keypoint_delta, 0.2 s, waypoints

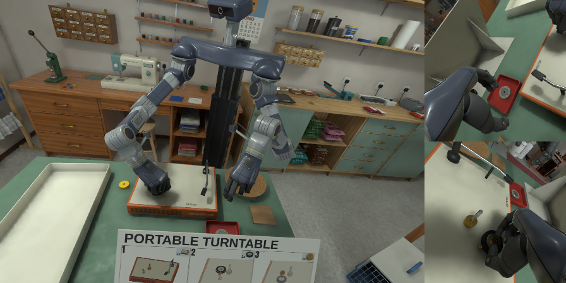R -127 573 479, -1 100 0, 96 1 -28, 7, tips 18 31 106, 18 63 107, 6 44 69, -10 40 61, -21 40 56. L 144 483 437, 0 100 0, 53 0 85, 60, tips 15 -9 124, 24 -84 125, 6 -85 125, -10 -40 66, -22 -39 60. Base. Camera 634, 8 56 82, 99 -14 0

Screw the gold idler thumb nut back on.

R499501500510500505489499496t501517492i503483491m500500497r500500497l500501498 L500500500502500503497500496t500500500i500500500m500500500r500500500l500500499 B500500500
